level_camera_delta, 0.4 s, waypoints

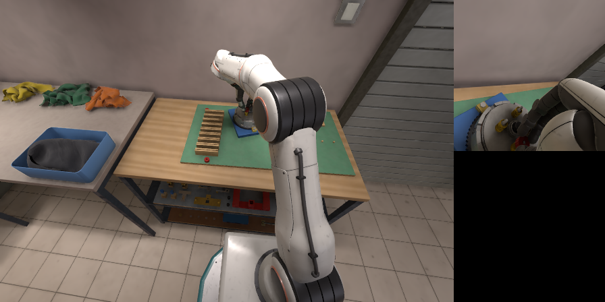R 101 565 727, 2 100 1, 84 -3 55, 12, tips 22 47 177, 33 81 178, 9 81 178, -14 61 79, -31 60 72. Base. Head 5 52. Camera 1466, 0 78 62, 100 0 0

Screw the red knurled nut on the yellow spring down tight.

R500502500499524499488t506513496i498492497m500491496r500500500l501499501 B500499500
